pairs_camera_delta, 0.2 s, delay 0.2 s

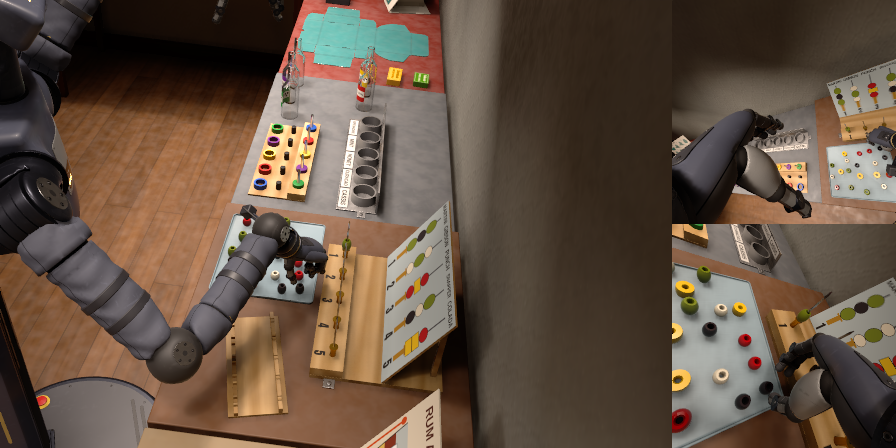R -77 115 1512, -9 76 64, 74 -38 55, 29, tips 15 25 124, 24 69 126, 7 69 125, -10 40 66, -22 39 60. L -166 -393 1272, -9 77 64, -94 15 -31, 96, tips 15 12 123, 21 -106 124, 4 -106 125, -13 -107 122, -28 -104 102. Base. Camera 1977, 9 -77 -64

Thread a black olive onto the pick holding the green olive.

R: position x=-2 y=+12 z=+9 grip=-5 thumb thumb_x=+0 thumb_y=+4 thumb_z=+0 index index_x=+0 index_y=-5 index_z=+0 middle middle_x=+0 middle_y=-4 middle_z=+0 ring ring_x=+0 ring_y=+0 ring_z=+0 little little_x=+0 little_y=+0 little_z=+0 | L: position x=+0 y=+0 z=+0 | base forward=+0 left=+0 turn_left=+0.0
